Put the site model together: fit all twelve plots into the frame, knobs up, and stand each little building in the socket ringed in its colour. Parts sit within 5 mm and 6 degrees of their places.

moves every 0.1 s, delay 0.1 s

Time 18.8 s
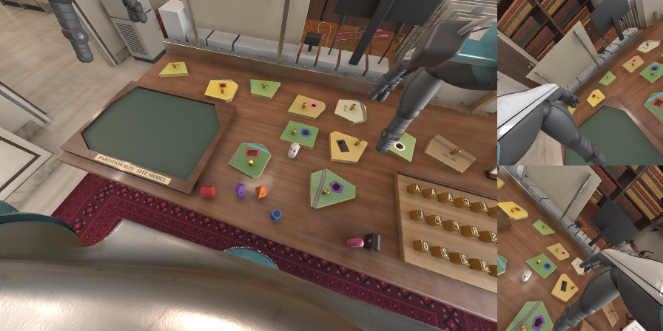C561 R553551301500600500528500596096t515488623i523605624m506606625e615513254 L450530321500600500472500404096t515512623i521394624m504394625e379516286 E517562

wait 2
Ri501500500
Ri502500500m501500500
Rm502500500
Rm502500500
hold
Ri501500500
hold
Ri500498501
R500500506t500505501i500491501m500494500 L494500502500499500500
R500500516t500511501i500486501m500488500 L485500504500497500500
R499500522t500512501i500488500m500488500 L470500507500495500500
R499500524t500513500i500490500m500488500 L455500508500492500500
R499500518t500512500i500489500m500488500 L444500504500490500500
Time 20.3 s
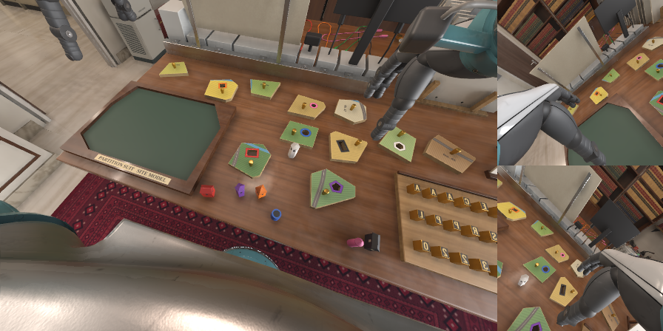C561 R553551306500600500528500596081t515498624i524592626m506596625e614514256 L443530323500600500476500403096t515512623i521394624m504394625e376519283 E517562

Rt500512500i500489500m500488500 L438500499500489500500
Rt500512500i500489500m500488500 L437500493500489500500
Rt500511500i500488500m500488500 L438500486500489501500
Rt500510500i500488500m500488500 L440500479500490501500
Rt500509500i500494500m500489500e501500500 L442500472500490501500e492521464
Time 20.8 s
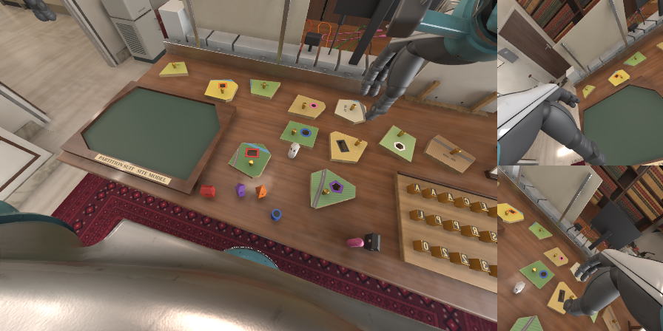C561 R553551311500600500528500596044t515516624i524574626m506576625e613514258 L411530320501600500495500400096t515512623i521394624m504394625e367533266 E517562

R500500500t500508500i500496500m500495500e500499500 L445500466500489501500e494515457
Rt500503500m500497500e500498499 L448500460499489501500e497509452
Rt500500499 L454499455500489501500e500506447
Rt500506499i500496499m500496499 L459500451500489500500e504504441
Rt500502500i500499500m500499500 L465500447499490500500e510500434
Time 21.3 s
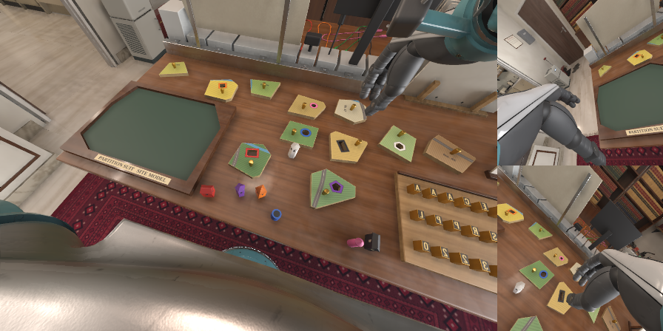C561 R553550311500600500528500596026t515525624i524566626m506566626e613514258 L383530301501600500515500401096t515512623i521394624m504394625e365541242 E517562

Rt500505499i500497499m500498499 L470500442499490500500e519494426
Rt500499500i500501500m500501500 L477499442500490501500e526494429
L484499443500490501500e526501446
Rt500498501 L490500453500492500500
Ri500501500 L495501467500494500500
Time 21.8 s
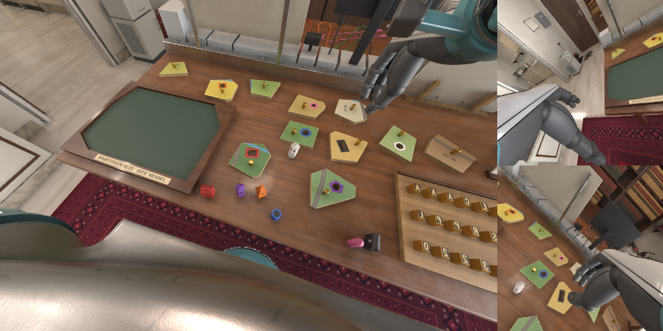C561 R553550311500600500528500596021t515529624i524565625m506565625e613514258 L368529271500600500533500406096t515512623i521394624m504394625e375540208 E517562

L498500481
L499500492499499500500
hold
hold
hold
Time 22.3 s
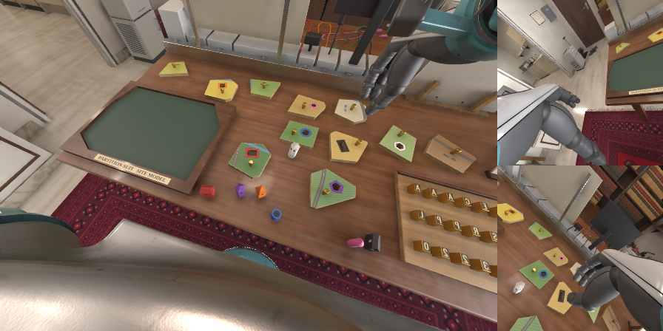C561 R553550311500600500528500596023t515528624i524566625m506565625e613514258 L367530261500600500538500408096t515512623i521394624m504394625e379542202 E517562

E491496
E468485
E436470
E404454
E378442
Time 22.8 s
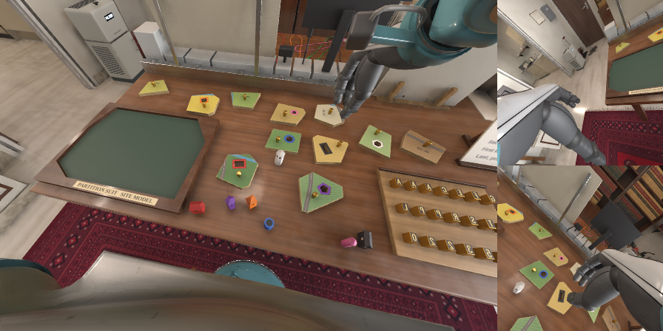C557 R539552317500600500511500599023t515528624i524566625m506565625e607515275 L364531237500600500553500415096t515512623i521394624m504394625e386543181 E507557

E364436
E364436
E377442
E402454
E436470
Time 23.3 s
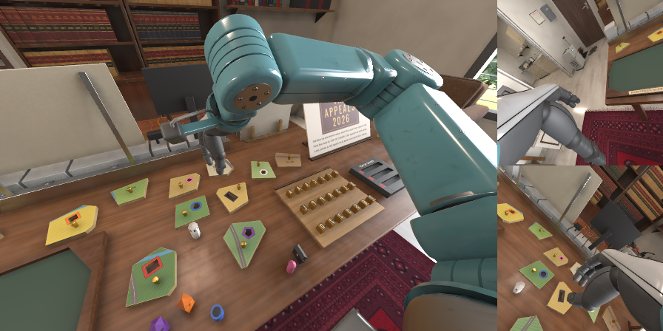C538 R475558319500600500444500583023t515528624i524566625m506565625e554521331 L394537145500600500595500470096t515512623i521394624m504394625e447550116 E467538

hold
hold
hold
hold
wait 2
R504503508500501500500
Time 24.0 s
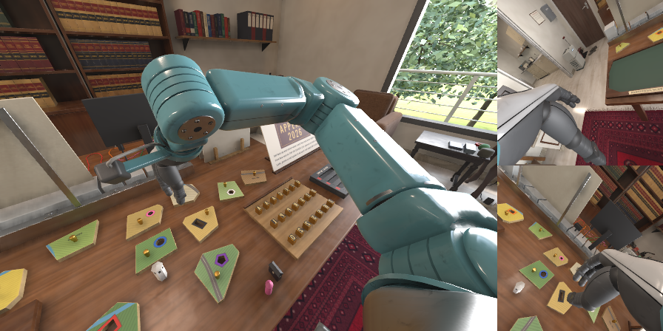C533 R461560313500600500431500573023t515528624i524566625m506565625e537523338 L409539128500600500599500486096t515512623i521394624m504394625e466552109 E458534

R510508519
R517514533500503500500
R523518545500505500500
R527521552500506500500 L500500501
R529523554500507500500e544518498
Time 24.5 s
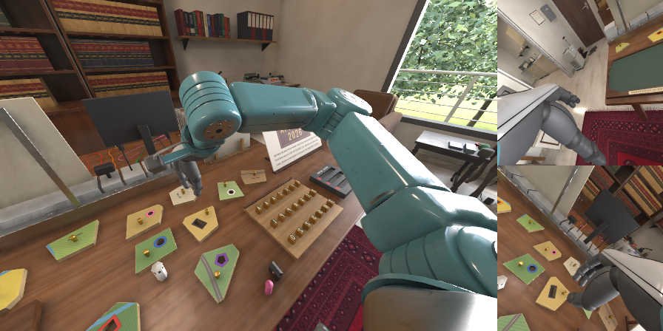C533 R467565326500600500435500576023t515528624i524566625m506565625e548529340 L409539128500600500599500486096t515512623i521394624m504394625e466552109 E458534

R529523555500508500500e540514495
R528522555500509500500
R528523556501510500500
R529523556501510500500
R529522555500509500500
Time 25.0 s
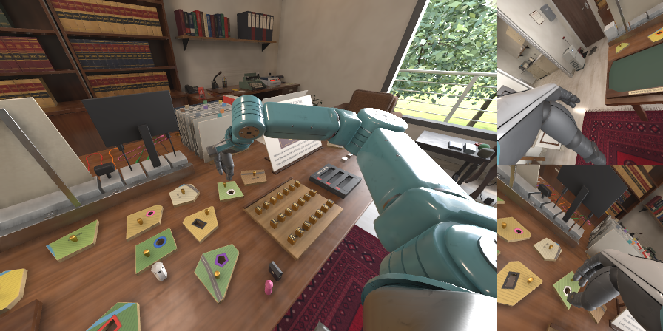C533 R482577356500600500447500585023t515528624i524566625m506565625e568538338 L409539128500600500599500486096t515512623i521394624m504394625e466552109 E458534

R528522555500509500500
R528523555501509500500e510505496
R528524554501508500500
R526527550501507501500
R522532543501505501500
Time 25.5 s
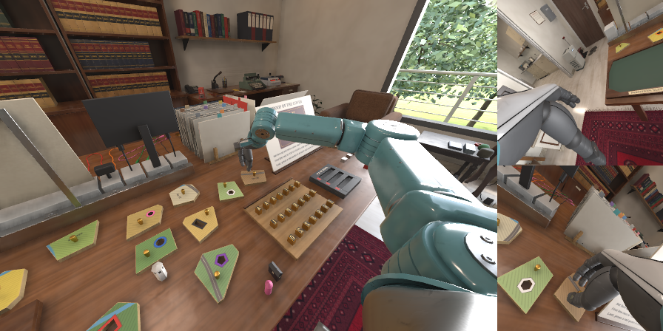C533 R497590386501600499461501592023t515528624i524566625m506565625e575543336 L409539128500600500599500486096t515512623i521394624m504394625e466552109 E458534

R514529528501504500500
R505523512
R500513503
hold
hold
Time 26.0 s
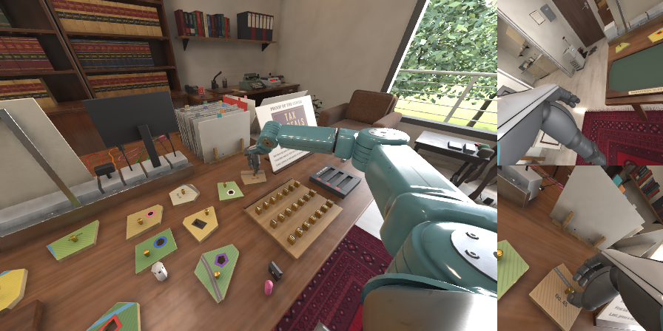C533 R503603399500600500467500594023t515528624i524566625m506565625e573547337 L409539128500600500599500486096t515512623i521394624m504394625e466552109 E458534

hold
R500500500
R500501500
R500508500
R500514500
R499517501
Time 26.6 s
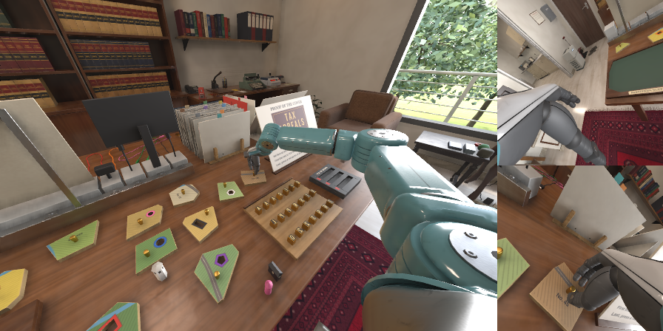C533 R503605399500600500467500594023t515528624i524566625m506565625e573548337 L409539128500600500599500486096t515512623i521394624m504394625e466552109 E458534

R499517501
R499510500
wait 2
Rt500503500i500498500m500498500
R501502500t500505500i500496500m500496500
Rt500505500i500496500m500496500
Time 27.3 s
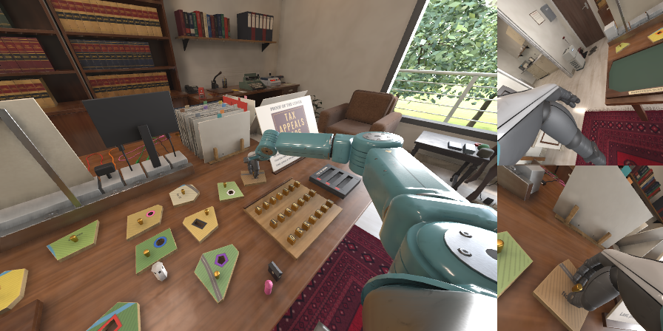C533 R503610399500600500467500594022t515528624i524565625m506565625e572549337 L409540128500600500599500486096t515512623i521394624m504394625e466552109 E458534

Rt500506500i500496500m500496500
Rt500506499i500496500m500496500
Rt500507499i500495500m500496500
Rt500506499i500495500m500495500
R500501500t500505500i500495500m500495500
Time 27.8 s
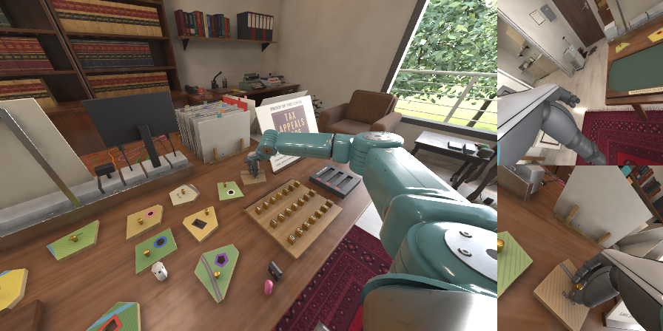C533 R503610399500600500467500594010t515534624i524558625m506558625e572549337 L409540128500600500599500486096t515512623i521394624m504394625e466552109 E458534

R500492500t501500500i500495500m500501500
R499480499t500502500m500499500e502491500
R494463494t500507498i499498499m500496498e502486500
R486453485t501511496i499497498m500494497 L500500499
R473459472t501512496i499496498m500494497
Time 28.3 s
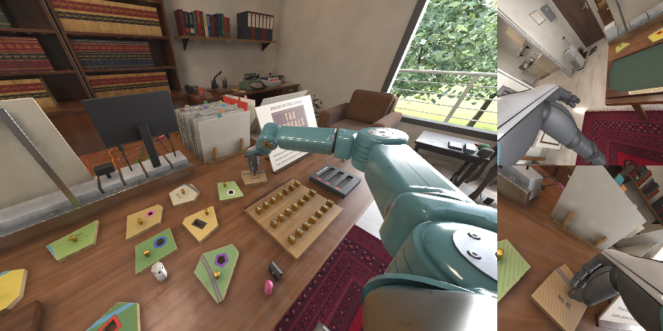C533 R502601398500600500467500594003t515536625i524552625m506556625e573546337 L409539128500600500599500486096t515512623i521394624m504394625e466552109 E458534

R461472460t501509497m500495498
R463486463t500498502i500499501m500499502
R481495481t500499502m500499502
hold
Rt500502499i500498499m500499499
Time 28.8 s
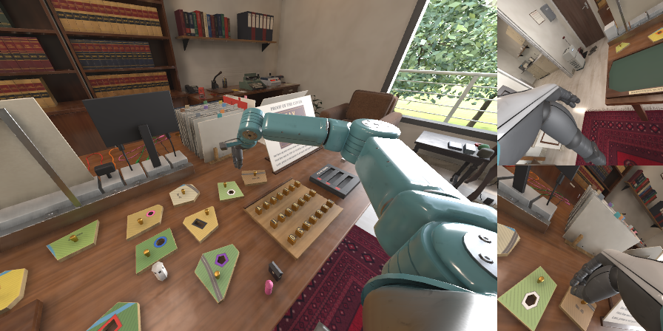C533 R488588383500600501467500594000t515541624i524552626m506551625e567543339 L409539128500600500599500486096t515512623i521394624m504394625e466552109 E458534

R500500500t500507497i499495498m500496498
R500500500t500504499i500497499m500498499
R504501504t500501500i500501500m500501500
R510504509t500494501i500507501m500508501
R518508518t500488500i501511500m500514500
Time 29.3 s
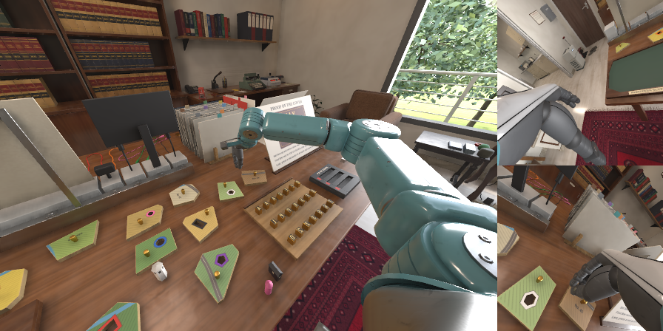C533 R489589384500600500467500594000t515541624i524552625m506551625e567543339 L409539128500600500599500486096t515512623i521394624m504394625e466552109 E458534

R526512526t500487500i500513500m500513500
R530518529m500508500
R529524528
R521525520
R511521510
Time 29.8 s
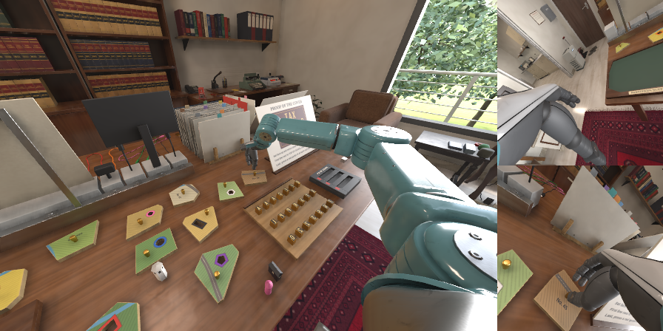C533 R502598397500600500467500594022t515528624i524565625m507566625e573546337 L409539128500600500599500486096t515512623i521394624m504394625e466552109 E458534

R504513503
R501505501
hold
hold
R499507500
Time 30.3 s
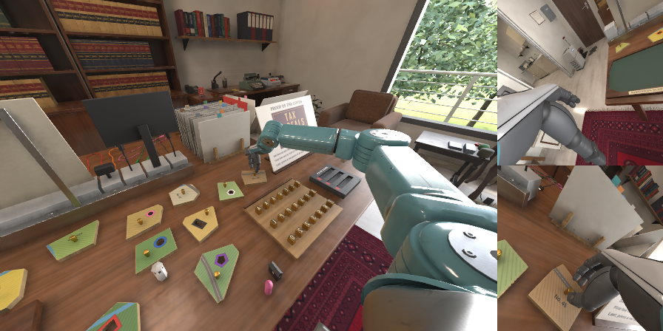C533 R504602399500600500467500594023t515528624i524566625m507566625e574548336 L409539128500600500599500486096t515512623i521394624m504394625e466552109 E458534

R499514500
R500518500
R500516500
R500511500
hold
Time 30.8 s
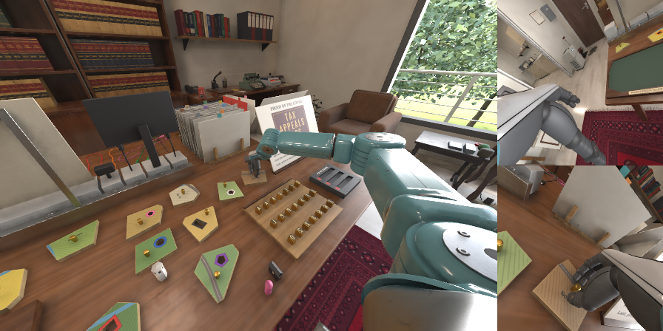C533 R504609399500600500467500594023t515528624i524566625m507566625e573550337 L409539128500600500599500486096t515512623i521394624m504394625e466552109 E458534

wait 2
Rt500505500i500495500m500495500
hold
Ri500494500m500495500
Rt500504500i500494500m500495500
Rt500504500i500494500m500495500
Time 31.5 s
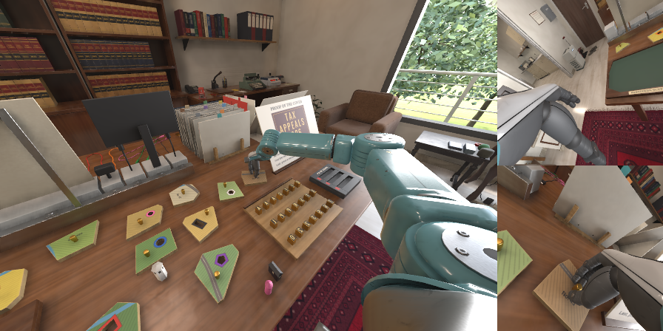C533 R504610399500600500467500594014t515532624i524561626m507561625e573550337 L409539128500600500599500486096t515512623i521394624m504394625e466552109 E458534

Rt500504500i500494500m500495500
Rt500499500i500493500m500497500
Rt500503499i499498499m500498499
Rt500509497i499498498m499496497
Rt501514496i499497498m499494497
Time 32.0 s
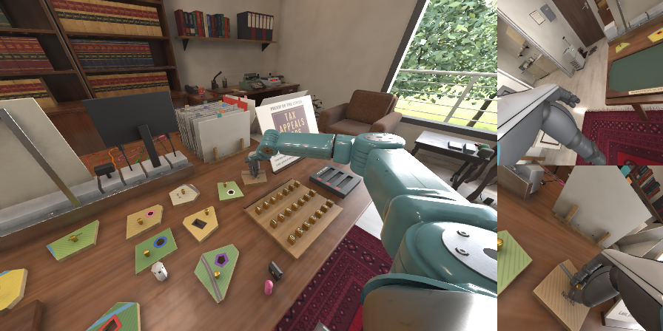C533 R504610399500600500467500594006t515533625i524553626m507557626e573550337 L409539128500600500599500486096t515512623i521394624m504394625e466552109 E458534

R500495500i499497498e501495500
R500485500t501513496i499496498m500493497e503492499
R496470497i499495498e503490499
R490456490e499487501
R479455479
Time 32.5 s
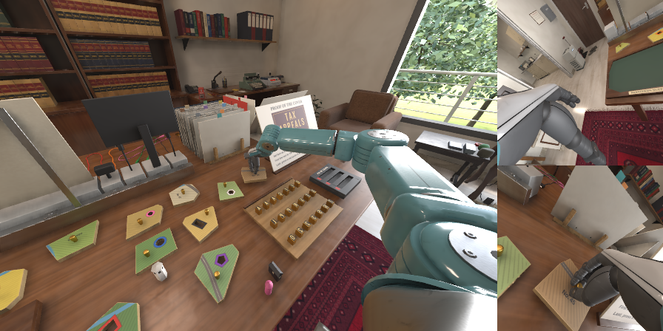C533 R503604398500600500467500594004t516537624i524553625m506557625e574547337 L409539128500600500599500486096t515512623i521394624m504394625e466552109 E458534

R466465466
R457479457
R453489453
R452496451e465496509
R451498451e460495508
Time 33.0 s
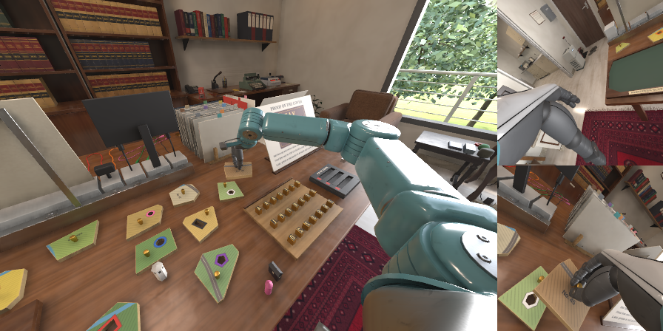C533 R485588380500600501467499594003t516537624i524553625m507557625e566543339 L409539128500600500599500486096t515512623i521394624m504394625e466552109 E458534

R452498451e456496506
R452498451e452497503
R452499451e448498500
R452499451e446498496
R452499452e444498491
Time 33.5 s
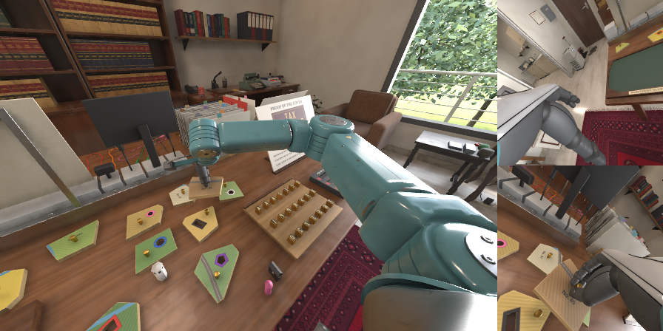C533 R460587353500600500467500594003t516537624i524553625m507557625e541541341 L409539128500600500599500486096t515512623i521394624m504394625e466552109 E458534

R452498452e443498486
R452499451e443498481
R452499451e444498475
R454498453e446498470
R456498454e451499467
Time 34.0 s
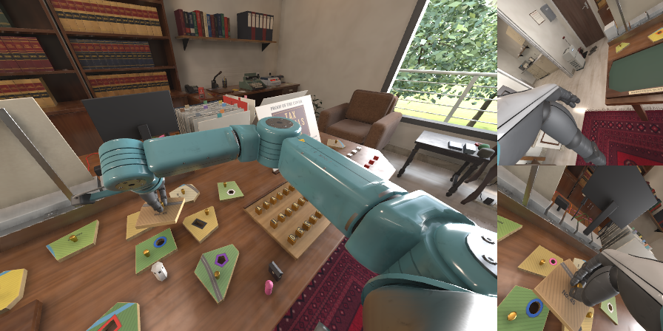C533 R435586327500600500467500594003t516537624i524553625m507557625e510540332 L409539128500600500599500486096t515512623i521394624m504394625e466552108 E458534

R463499462t500512496i498496499m499492496e460500469
R473499473e472499476
R485499484
R494499494
hold
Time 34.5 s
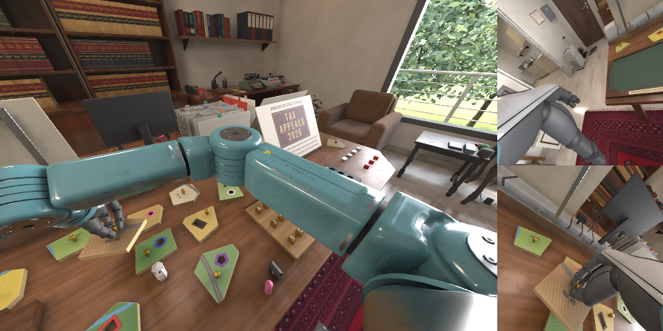C533 R418586309501600500467500594003t516537624i523553625m506557625e492540318 L409539128500600500599500486096t515512623i521394624m504394625e466552109 E458534

hold
R500500500
B500503503
B501512512
B502525524
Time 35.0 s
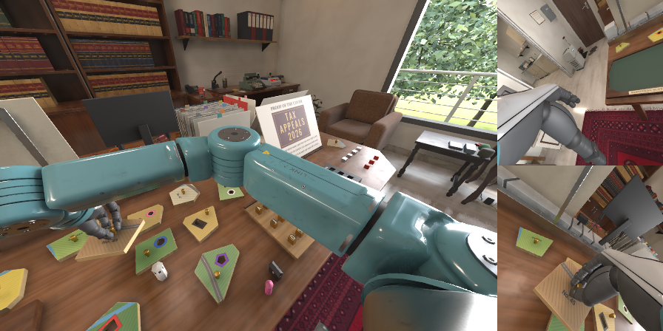C533 R417586308500600500467500594003t516537624i523553625m506557625e491540317 L409539128500600500599500486096t515512623i521394624m504394625e466552108 E458534

B503537536
B503548547
B502556555
B502560559
B502562561
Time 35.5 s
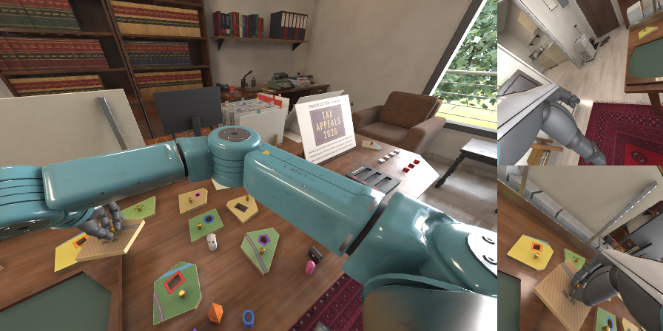C533 R417586308500600500467500594003t516537624i523553625m506557625e492540317 L409539128500600500599500486096t515512623i521394624m504394625e466552108 E458534

Rt499511496 B503561560
B503557557
B502551550
B502542541
B502530530
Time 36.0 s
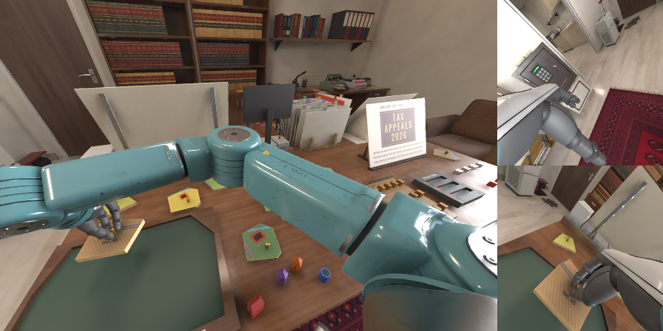C533 R418586309500600500467500594004t515536624i523553625m506557625e492540318 L409539128500600500599500486096t515512623i521394624m504394625e466552109 E458534

B501517518
hold
hold
hold
hold
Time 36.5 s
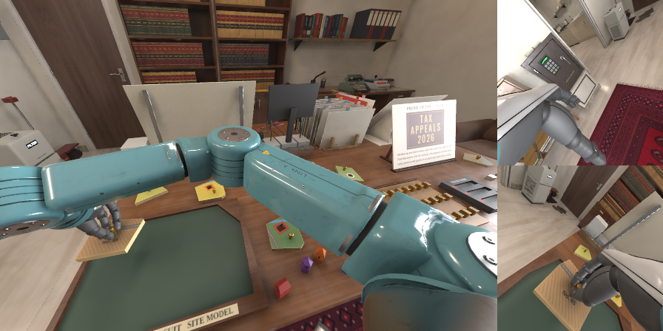C533 R417586309500600500467500594004t515536624i523553625m506557625e492540317 L409539128500600500599500486096t515512623i521394624m504394625e466552109 E458534

hold
hold
hold
hold
E512512
E537537
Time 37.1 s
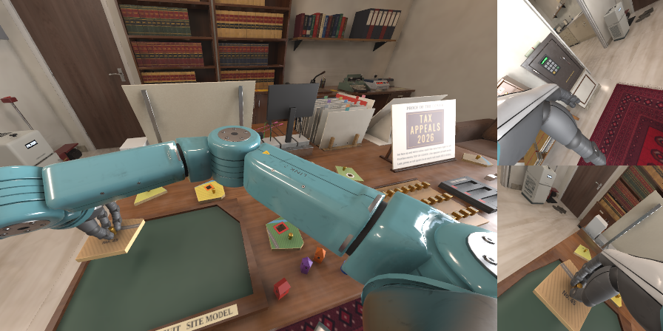C534 R418586309500600500467500594004t515536624i523553625m506557625e492540318 L408539128500600500599500486096t515512623i521394624m504394625e466552109 E458534

E563564
E576577
E566567
hold
hold
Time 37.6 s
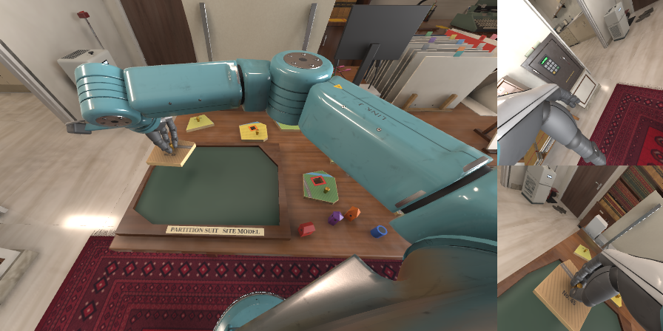C550 R444580332500600500496500600004t515536624i523553625m506557625e518534319 L384533162500600500591500458096t515512623i521394624m504394625e433546126 E474551

hold
hold
hold
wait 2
R493505497
R486512495
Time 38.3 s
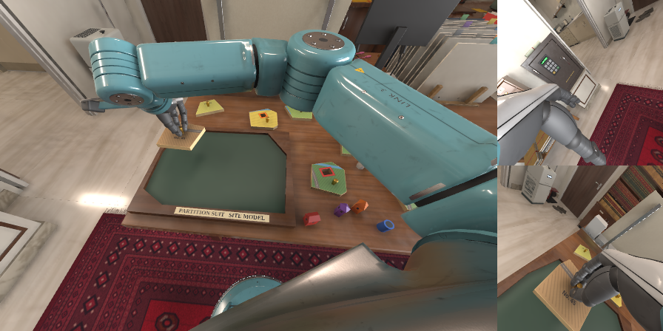C554 R451578336500600500502500600004t515536624i523553625m506557625e523532319 L379532170500600500588500452096t515512623i521394624m504394625e426544132 E478554

R480524492
R479532491500499500500
R485530494
R493522497
R498512499
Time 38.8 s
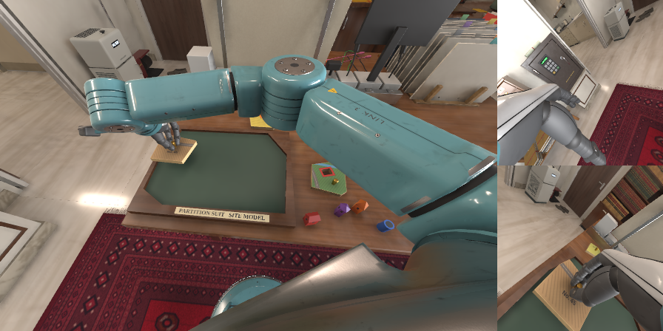C554 R442591333501600500502500600004t515536624i523553625m506557625e515539314 L379532170500600500588500452096t515512623i521394624m504394625e426544132 E478554

hold
hold
hold
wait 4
R501500500500499501500
R501502499500498503500t498511496i500497498m500492496
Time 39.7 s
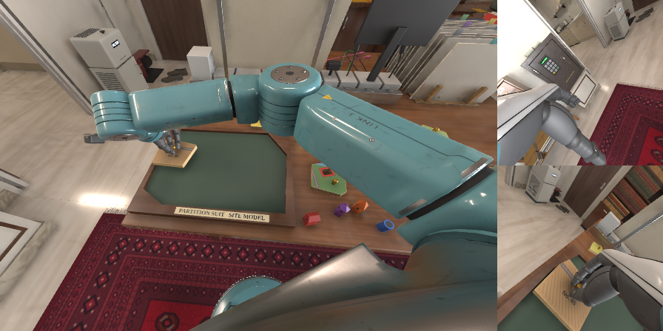C554 R441594332500600500501500600004t515536624i523553625m506557625e514541313 L379532170500600500588500452096t515512623i521394624m504394625e426544132 E478554

R500503499500498503500
R500504499
R500505500
R500506500
R500505500
